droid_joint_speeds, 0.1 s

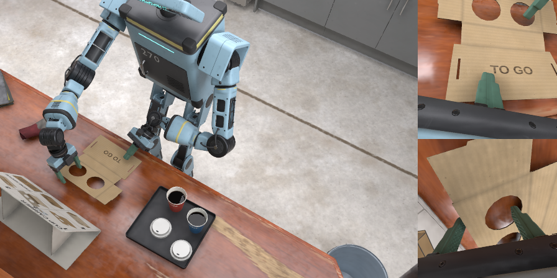R joints 67 4 -42 46 49 -82 -65, 592 -79 48, 1 28 -96, -100 0 -1, 80. L joints 43 26 -89 112 -24 -75 -96, 378 35 17, 80 -17 -58, -21 -98 1, 0. Torso joints 492. Base. Camera 1171 820 1676, -53 -27 -80, -56 83 9

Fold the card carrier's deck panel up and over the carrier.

[-0.19, 0.21, 0.01, 0.69, -0.01, -0.28, 0.31, 0.27, 0.00, 0.00, 0.00, 0.00, 0.00, 0.00, 0.00, 1.00, 0.000, 0.000, 0.000, 0.00]
